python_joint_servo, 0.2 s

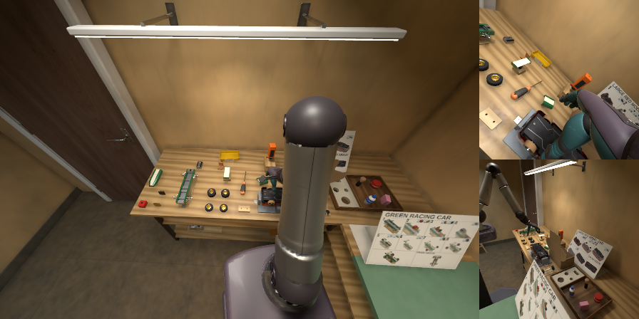R joints 6 30 -15 127 -54 -22 41, 466 -89 233, 0 0 -100, 100 0 0, 96, tips 15 -12 123, 21 106 124, 4 106 125, -13 107 122, -28 104 102. Torso joints 861. Base. Camera 21 142 926, 67 -10 -73, -15 -99 0
arm.servo_j([0.112, 0.523, -0.259, 2.225, -0.946, -0.379, 0.714])
arm.gripper.move(0.096)
arm.move_thumb(0.015, -0.012, 0.123)
arm.move_index(0.021, 0.106, 0.124)
arm.move_middle(0.004, 0.106, 0.125)
arm.move_ring(-0.013, 0.107, 0.122)
arm.move_little(-0.028, 0.104, 0.102)
torso.move(0.861)
base.move(0.000, 0.000, 0.000)

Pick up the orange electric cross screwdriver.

pass
